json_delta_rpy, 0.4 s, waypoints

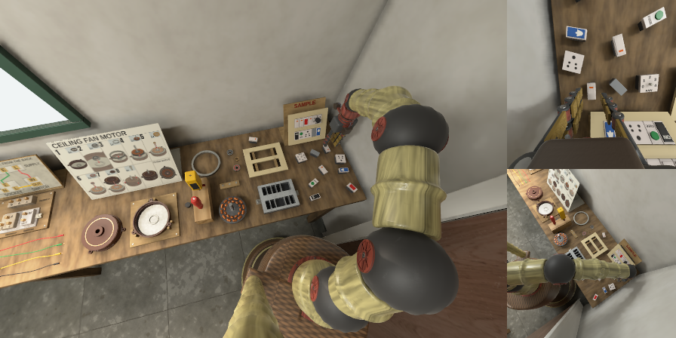R 663 45 83, 0 0 -100, -59 81 0, 38. Camera 35 213 915, 39 15 -91, 35 -94 0

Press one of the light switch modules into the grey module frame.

{"arm": {"position": {"x": 0.2, "y": -0.4, "z": -37.8}, "rotation": {"roll": 0.0, "pitch": 0.3, "yaw": 0.8}, "grip": 0.23}}
